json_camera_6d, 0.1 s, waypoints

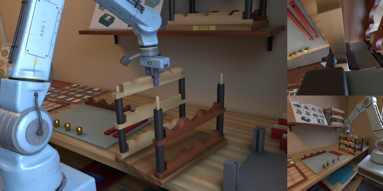R 24 -50 975, 7 95 30, 67 17 -72, 22. Camera 492, -6 -95 -30
{"arm": {"position": [0.024, -0.050, 0.975], "rotation": [0.734, -0.254, 0.630, 0.675, 0.173, -0.717], "gripper": 0.022}}

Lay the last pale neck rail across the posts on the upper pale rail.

{"arm": {"position": [0.024, -0.049, 0.975], "rotation": [0.730, -0.246, 0.637, 0.680, 0.180, -0.710], "gripper": 0.031}}
